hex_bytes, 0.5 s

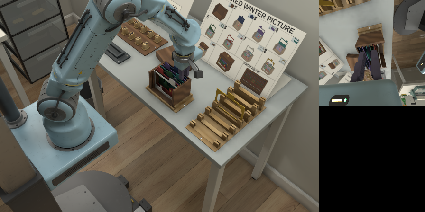R 71 873 865, 0 100 0, -74 0 -68, 15. Camera 1040, -1 77 64, 100 1 0

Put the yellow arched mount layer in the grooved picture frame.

CE05AC709800800800CAA
